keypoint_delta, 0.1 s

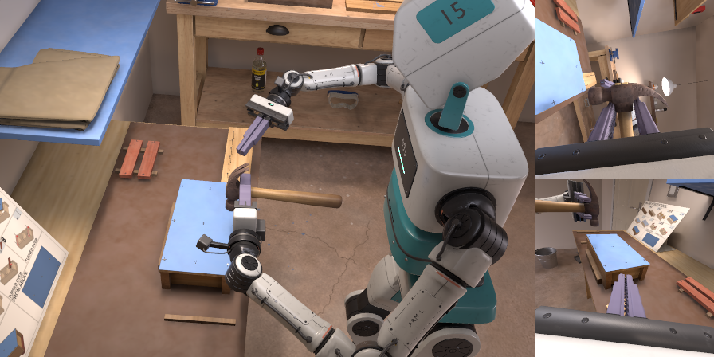R -6 1000 1245, -50 35 -79, -84 0 54, 3. L 4 911 1002, -2 0 100, 1 -100 0, 33. Base. Camera 1974, 4 66 75, 100 -6 0

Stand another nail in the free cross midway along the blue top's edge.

R494501447495499502503499497 L500499499500533500501468500 B500500500
